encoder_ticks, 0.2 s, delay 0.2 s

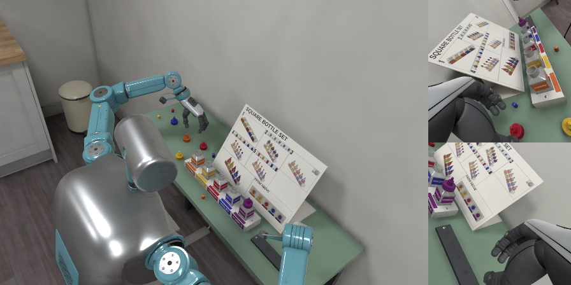R joints 126 88 -87 126 96 -75 17, 440 -341 153, 0 0 -100, 92 39 0, 25, tips 15 27 124, 24 67 125, 6 66 125. L joints 113 68 -86 93 116 -72 -35, 531 319 126, -1 -1 -100, -50 87 -1, 47, tips 16 -16 125, 24 -78 126, 6 -78 125. Torso joints 201. Base. Camera -148 -657 1092, 47 58 -66, 81 -59 6
3476,3053,1062,3476,3136,1193,2240,25,15,27,124,24,67,125,6,66,125,3334,2824,1073,3108,3368,1223,1650,47,16,-16,125,24,-78,126,6,-78,125,201,0,0,2048

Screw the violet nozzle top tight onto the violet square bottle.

3477,3052,1062,3476,3136,1193,2240,25,15,27,125,24,67,125,6,67,125,3298,2906,1078,3053,3303,1264,1693,47,16,-15,124,24,-78,126,6,-78,125,201,0,0,2048
